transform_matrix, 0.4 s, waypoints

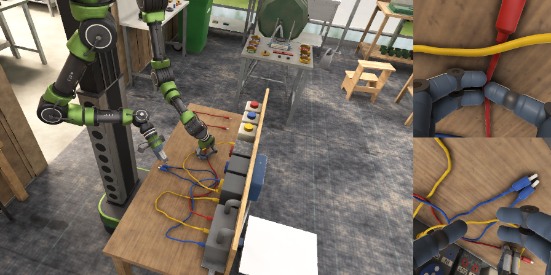R 299 -216 939, 36 0 -93, -68 69 -26, 30, tips 0 -24 130, 12 23 131, -12 23 131. L 456 -16 819, 2 -2 -100, 89 46 1, 0, tips 0 11 128, 12 -4 130, -12 -4 131. Base. Camera 650 -1029 1895, -14 73 -67, 96 26 8
right matrix: -0.642 -0.678 0.358 0.299 -0.726 0.688 -0.001 -0.216 -0.246 -0.261 -0.934 0.939; gripper: 0.030; thumb: 0.000 -0.024 0.130; index: 0.012 0.023 0.131; middle: -0.012 0.023 0.131
left matrix: -0.458 0.889 0.019 0.456 0.889 0.458 -0.025 -0.016 -0.031 0.006 -1.000 0.819; gripper: 0.000; thumb: 0.000 0.011 0.128; index: 0.012 -0.004 0.130; middle: -0.012 -0.004 0.131
base: 0.000 0.000 0.000

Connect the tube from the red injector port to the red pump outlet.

right matrix: -0.642 -0.678 0.358 0.299 -0.726 0.688 0.000 -0.216 -0.246 -0.260 -0.934 0.939
left matrix: -0.434 0.901 0.018 0.460 0.900 0.434 -0.025 -0.024 -0.030 0.006 -1.000 0.817; thumb: 0.000 0.002 0.125; index: 0.012 0.001 0.128; middle: -0.012 0.002 0.128
